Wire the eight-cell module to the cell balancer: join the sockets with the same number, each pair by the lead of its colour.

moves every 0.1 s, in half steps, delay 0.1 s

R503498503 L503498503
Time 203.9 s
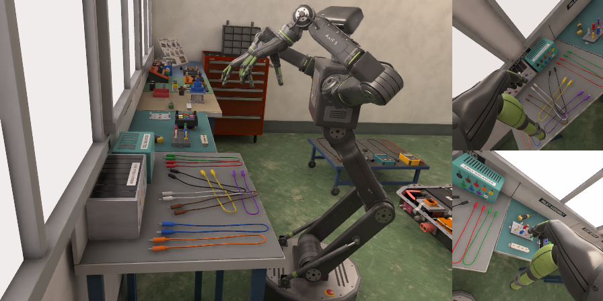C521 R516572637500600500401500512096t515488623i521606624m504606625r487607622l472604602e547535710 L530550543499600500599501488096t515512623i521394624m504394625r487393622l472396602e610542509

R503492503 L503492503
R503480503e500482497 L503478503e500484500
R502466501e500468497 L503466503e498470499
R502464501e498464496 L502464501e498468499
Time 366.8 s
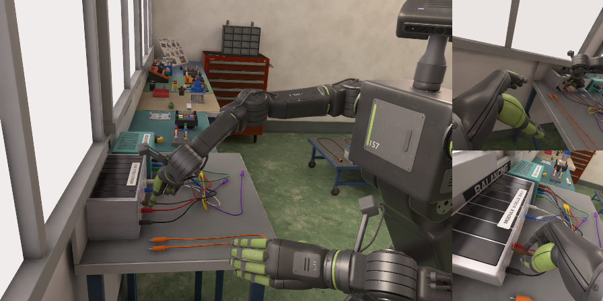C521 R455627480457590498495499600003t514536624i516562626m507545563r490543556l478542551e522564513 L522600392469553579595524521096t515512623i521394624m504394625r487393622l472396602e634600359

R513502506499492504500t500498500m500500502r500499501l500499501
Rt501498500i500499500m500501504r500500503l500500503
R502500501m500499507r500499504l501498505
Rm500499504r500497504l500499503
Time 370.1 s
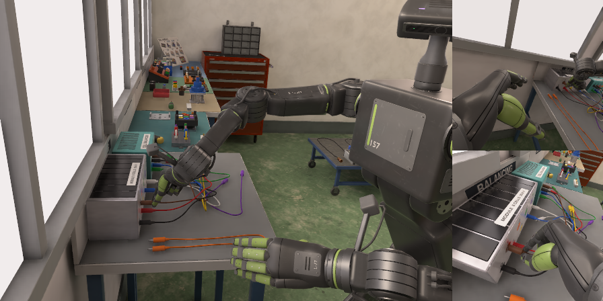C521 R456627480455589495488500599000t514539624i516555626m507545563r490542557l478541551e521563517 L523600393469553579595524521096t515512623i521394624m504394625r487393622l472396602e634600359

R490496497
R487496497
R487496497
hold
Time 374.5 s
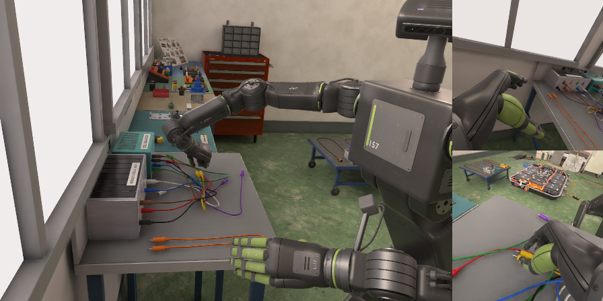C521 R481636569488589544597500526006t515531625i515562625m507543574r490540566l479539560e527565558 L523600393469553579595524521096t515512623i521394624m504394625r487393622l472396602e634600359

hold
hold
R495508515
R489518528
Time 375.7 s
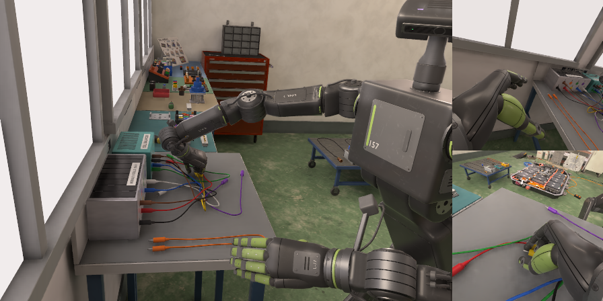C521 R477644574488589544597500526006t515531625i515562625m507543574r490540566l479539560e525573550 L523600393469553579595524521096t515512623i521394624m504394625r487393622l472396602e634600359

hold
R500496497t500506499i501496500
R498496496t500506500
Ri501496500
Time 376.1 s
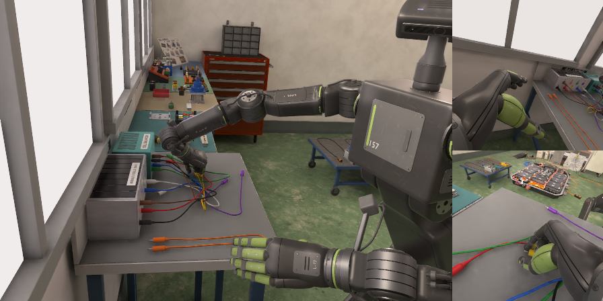C521 R477644574488589544597500526005t515532625i516561625m507543574r490540566l479539560e525573550 L523600393469553579595524521096t515512623i521394624m504394625r487393622l472396602e634600359

Rt500504500i500496500
Rt500505500i500496500
R503496500t500505500i500495500
R498498499502492501500t500505500i500501500
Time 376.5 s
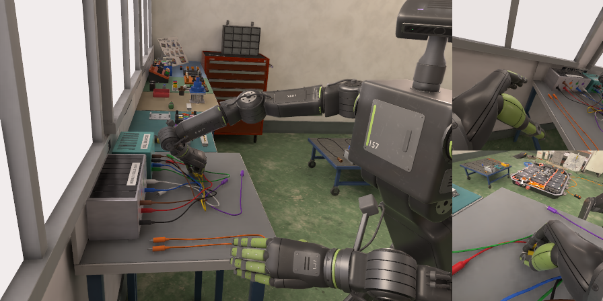C521 R476644573488589544597500526000t515539625i516556626m507543574r490540566l479539560e525573549 L523600393469553579595524521096t515512623i521394624m504394625r487393622l472396602e634600359

R494498500500484500500t500503499i501497499
R489498501500474500500t500505497i501494497m500500497r500500497l501501498
R483496501500466500500t500502498i501494498
R480498502500462500500t500502499i501495499m500500497r500500497l501500497
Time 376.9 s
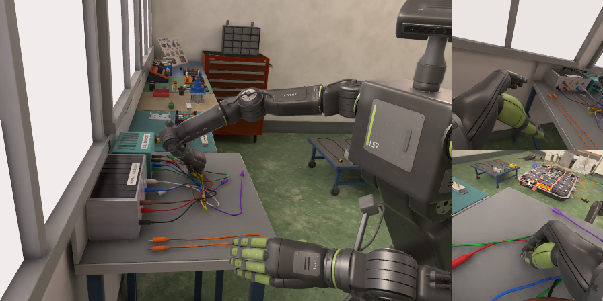C521 R474644573484589542593500537000t516543624i517554625m507543573r490540565l479539559e525571551 L523600393469553579595524521096t515512623i521394624m504394625r487393622l472396602e634600359

R482498503500464500500t500504499i500495499m500500497r500500497l500500497
R486498501499470502500t501506498i501494498m500500497r500500497
R492498501499480502500t501508497i501493497m500500497r500500497l500500498
R497496500500490500500t501509497i501491497m500500497r500500497l501501498
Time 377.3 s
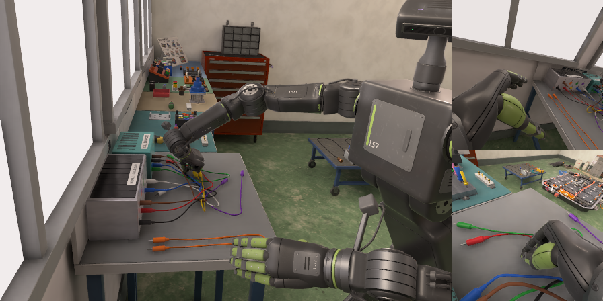C521 R470644573473589536580500560000t515542624i517552625m507544569r490540561l479539556e526568556 L522600393469553579595524521096t515512623i521394624m504394625r487393622l472396602e634600359

Rt501510496i501490496m500500497l501501498
Rt501511496i502489496m500500497r500501498l500501498
R503498500t501503499i501497499m500500497r500501497l500500498
R504496498t501501499i501499499r500501499l500500499
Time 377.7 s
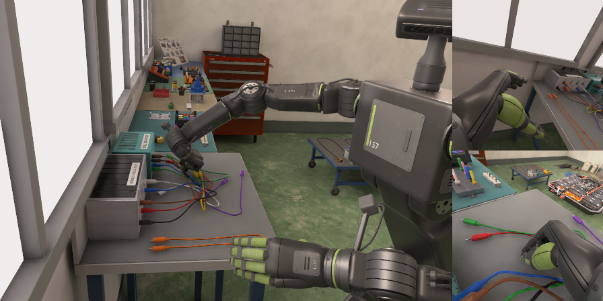C521 R469644573472589535578500563000t515542623i517552625m507544565r490540558l479540553e527567556 L523600393469553579595524521096t515512623i521394624m504394625r487393622l472396602e634600359

R512484495t501498500i500502500m500500501r500500502l500500501
R521474491500504500500t500492500i499507500m500500507r500499504l500499502
R528476489500518500500t500489501i498510501m500500506r499499507l500499505
R529484485500530500500
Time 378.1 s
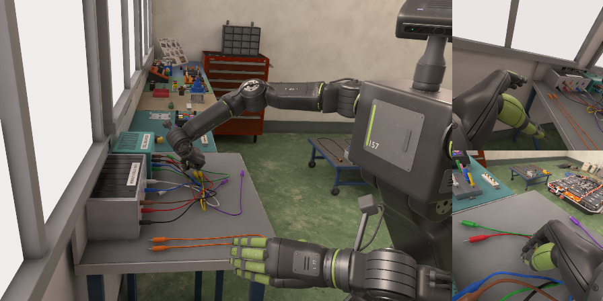C521 R471641572472589536578500562000t515539624i517555625m507543566r491541559l479540553e527565559 L522600393469553579595524521096t515512623i521394624m504394625r487393622l472396602e634600359

R527492484500534500500m499500502r500500504
R526496485500534500500m499500502r500500502l500500502
R522498490500528500500i500501500m500500502r500500502
R515498492500520500500m500500502l500500502
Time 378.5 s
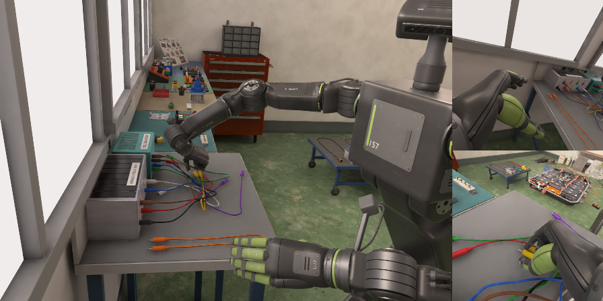C521 R477639569481589541591500542008t515530624i515563626m506544571r490540565l478539558e527566557 L522600393469553579595524521096t515512623i521394624m504394625r487393622l472396602e634600359

R508498497500510500500m500500502
Rm500500502l501500501
hold
hold
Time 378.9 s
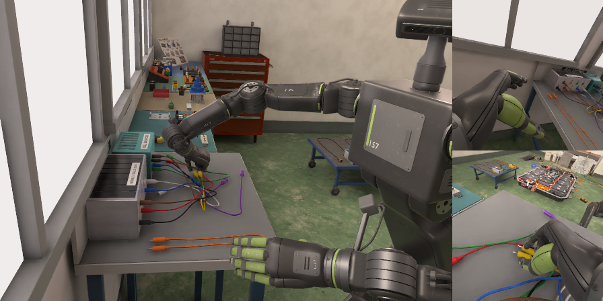C521 R479640568485589543594500534009t515530624i515564626m506543574r490540566l479539560e526567556 L523600393469553579595524521096t515512623i521394624m504394625r487393622l472396602e634600359

R499504502
R493512502
R493514499
R495508496
R498506496
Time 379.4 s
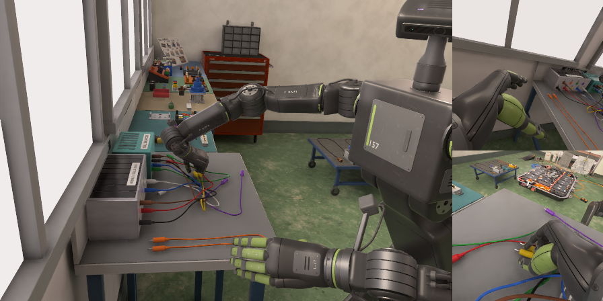C521 R477642568485589543594500534009t515530624i515564626m506543574r490540566l479539560e526569553 L523600393469553579595524521096t515512623i521394624m504394625r487393622l472396602e634600359

R498504496
R498504493
R498506493499500502500
Ri499498499
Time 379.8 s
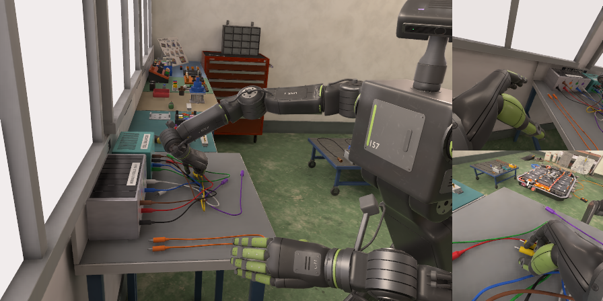C521 R476643568485589543594499534009t515530624i516565626m506544574r490540566l479539560e525570551 L523600393469553579595524521096t515512623i521394624m504394625r487393622l472396602e634600359

Ri499497499
hold
R501504496i499496499
hold
Ri499496499
R501502496i499495499
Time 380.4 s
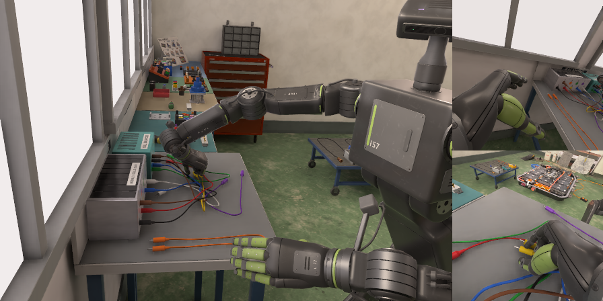C521 R476643568485589543594500533009t515530624i515565625m506544574r490540566l479539560e525570550 L523600393469553579595524521096t515512623i521394624m504394625r487393622l472396602e634600359

R501492498
R503484505497500500500
R499482526487500497500
R495488543477502493500i499501500
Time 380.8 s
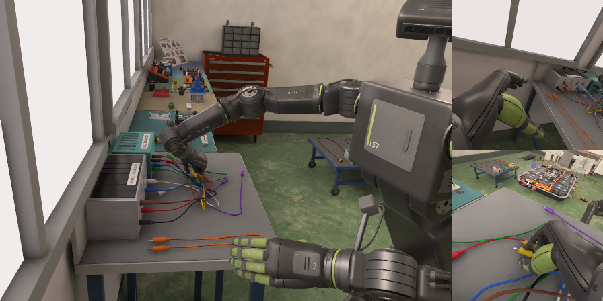C521 R476642568485589542594500534007t515530624i515561625m506544574r490540566l479539560e525569552 L522600393469553579595524521096t515512623i521394624m504394625r487393622l472396602e634600359

R494504537477502493500i500503501
R497518519484500494500
R499514504
R501506498497500500500
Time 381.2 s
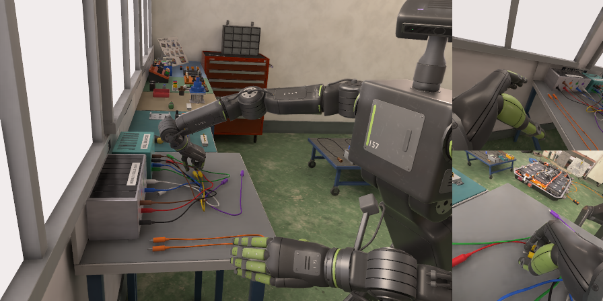C521 R475643574490595529594500533008t515530624i515563626m506544574r490540566l479539560e525571551 L523600393469553579595524521096t515512623i521394624m504394625r487393622l472396602e634600359

R494500495
R490498494
R489496491
R494496492e494528439
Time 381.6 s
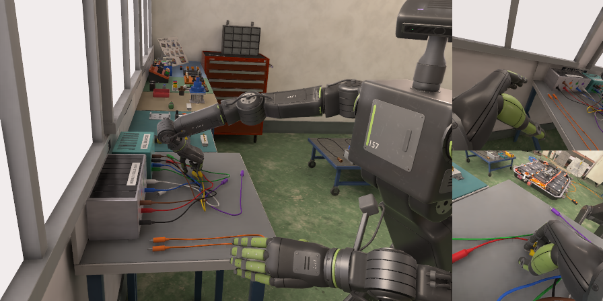C521 R473644573490596527594500533008t515530624i516563626m506544574r490540566l479539560e525575546 L523600393469553579595524521096t515512623i521394624m504394625r487393622l472396602e634600359

Re498520459
R503496497
hold
hold
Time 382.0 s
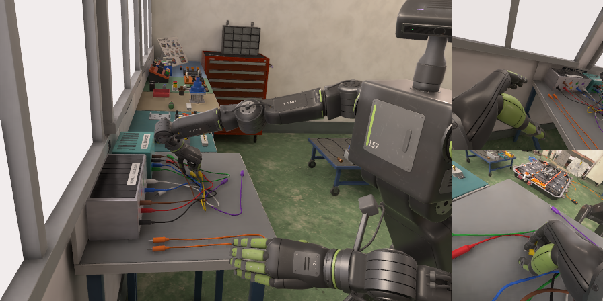C521 R472644572490596527594500533009t515530624i516563626m506544574r490540566l479539560e524578538 L522600393469553579595524521096t515512623i521394624m504394625r487393622l472396602e634600359

hold
hold
R501496498503490500500t500501500i500499500e502476538
R503496497503480500500t500506499i500494499m500500499r500500499l500500499
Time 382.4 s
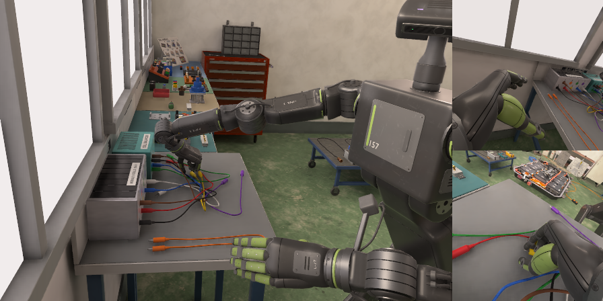C521 R472644572490596527594500533009t515530624i516563626m506544574r490540566l479539560e524578538 L523600393469553579595524521096t515512623i521394624m504394625r487393622l472396602e634600359

R503494497503478503500t500502500i500499500m499500500r500501500l500499500
R505486497507482504500l500500501
R508472494510486506500m500500501l500500501
R524472481516492509500
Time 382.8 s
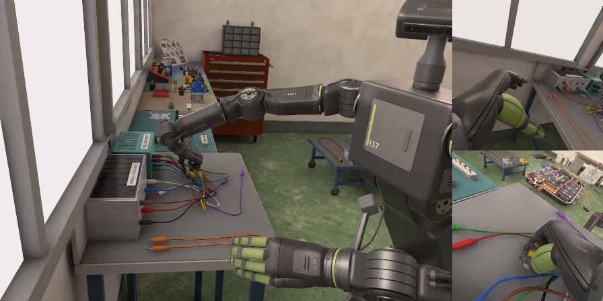C521 R471643572485594529589500546005t515533624i516561626m506544574r490541566l479539560e525570551 L523600393469553579595524521096t515512623i521394624m504394625r487393622l472396602e634600359

R543484465518498510500r500499500
R540494469515500507500
R520496486
hold
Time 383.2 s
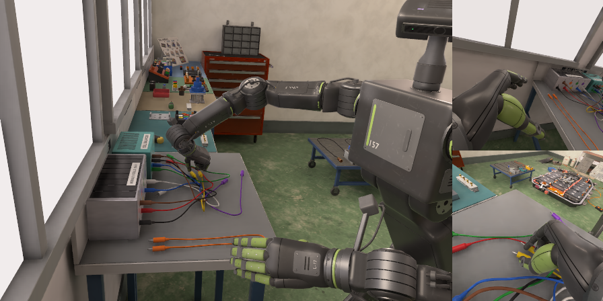C521 R478639567478589540587500549006t515532624i516562626m506544575r490540566l479539560e527564559 L523600393469553579595524521096t515512623i521394624m504394625r487393622l472396602e634600359

hold
hold
hold
R501504496499506502500
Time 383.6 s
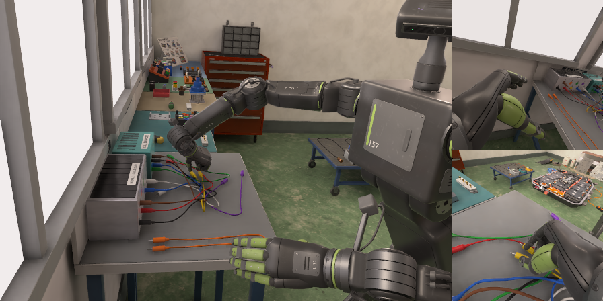C521 R478639567478589540587500549005t515532624i516562626m506544575r490540566l479539560e527564559 L522600393469553579595524521096t515512623i521394624m504394625r487393622l472396602e634600359

R499512492497510500500
R499520492498508499500
R501524496
R501516498
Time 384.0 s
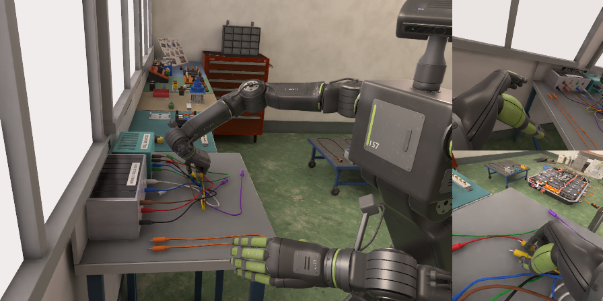C521 R477642565480589540590500544005t515532624i516562626m506544575r490540566l479539560e526566556 L523600393469553579595524521096t515512623i521394624m504394625r487393622l472396602e634600359

hold
hold
hold
Ri499500500
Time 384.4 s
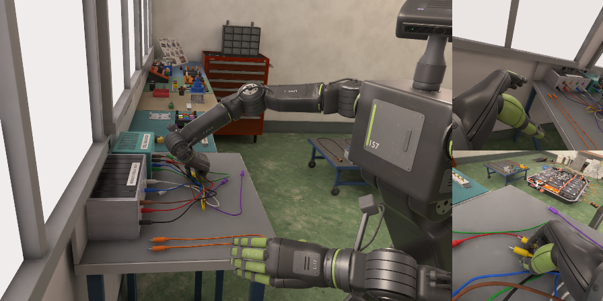C521 R477644565480589540590500544005t515532624i516562626m506544575r490540566l479539560e526568554 L523600393469553579595524521096t515512623i521394624m504394625r487393622l472396602e634600359

hold
R502500501t500505500i500495500
R503504503500502503500
R505504504500504503500t500505500i501496500
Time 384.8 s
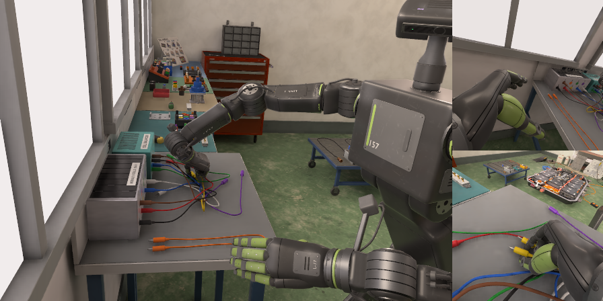C521 R477644565480589540590500544004t515533625i515561626m506544575r490540566l479539560e526568554 L523600393469553579595524521096t515512623i521394624m504394625r487393622l472396602e634600359

R506506505t500503499i501497499
Rt501511497i502490497m500500498r500501498l500500498
Rt501518494i502484494m500500497r500500497l501500497
R503504505t501522492i503482493m500500497r500500497
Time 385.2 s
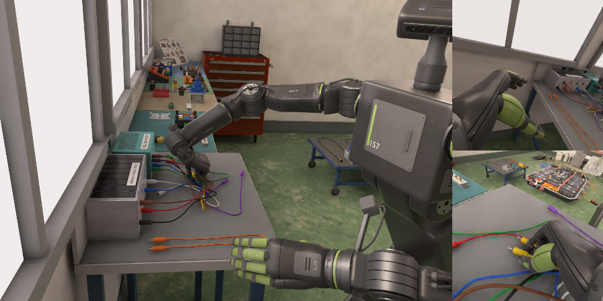C521 R477644565479589541590501543002t516533625i516558626m506544574r490540566l479539560e526568555 L523600393469553579595524521096t515512623i521394624m504394625r487393622l472396602e634600359

Rm500500497r500500497l501501497
Ri503482493m500500497r500500497
R505502504m500500497r500500497l501500498
R507500498m500500497r500500497l500500498
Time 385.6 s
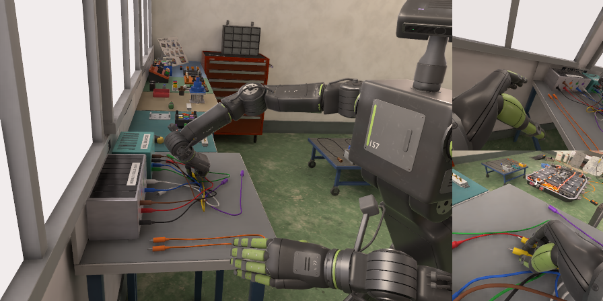C521 R477644565479589541590501543000t516535625i517557626m506544570r490540562l479540556e526568555 L523600393469553579595524521096t515512623i521394624m504394625r487393622l472396602e634600359

R514496480
R519484469500498500500m500500497r500501497l500500498e497482500
R516462469500492500500
R509446484500484500500m500500497r500501498l500501498
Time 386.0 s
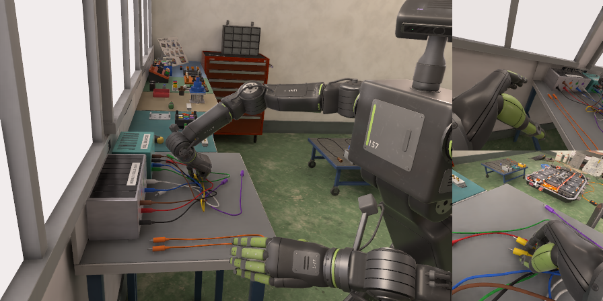C521 R479643562479589541590501543000t515535624i516557626m506544567r490540559l479540554e526566555 L522600393469553579595524521096t515512623i521394624m504394625r487393622l472396602e634600359

R497446503500472500500t503518493i503483493m500500497
R490454512501464498500t503516494i503485494r500501499
R490458502501462498500t502511497i502491497m500501498l500501499
R492460485500462500500r499501499
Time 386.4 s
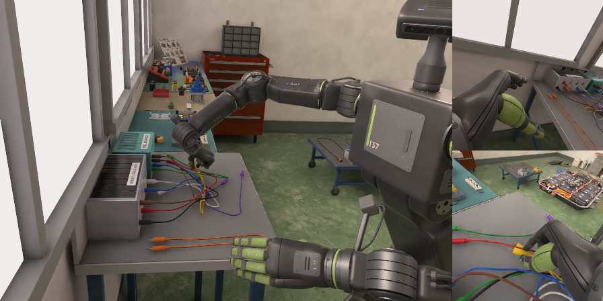C521 R479633561472589536580501560000t515535624i516557626m507544563r490541557l478541552e528558561 L523600393469553579595524521096t515512623i521394624m504394625r487393622l472396602e634600359

R495460472500462500500t501513496i501489496r499501499
R496462465500462500500t502515495i502486495r499501499
R497466458500460500500t502517494i502485494
R495470451500460500500t503518493i503483493
